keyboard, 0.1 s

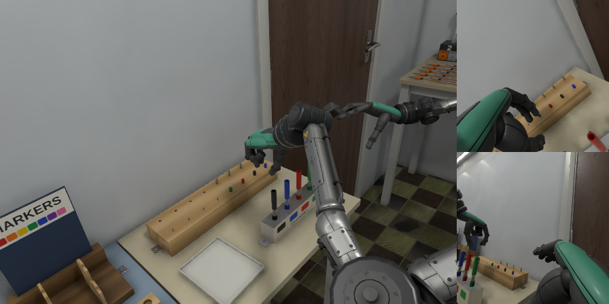R 327 469 855, -78 53 -34, -62 -70 36, 96, tips 15 -12 123, 21 106 124, 4 106 125, -13 107 122, -28 104 102. L 49 444 670, -12 98 14, 61 19 -77, 29, tips 15 -26 125, 23 -72 126, 6 -68 126, -10 -40 66, -22 -39 60. Base. Camera 610, -5 51 86, 100 10 0

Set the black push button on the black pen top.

L> a1 f5 w9 e1 l1 x8 thumb 0 -2 0 index 0 -3 0 middle 0 3 0
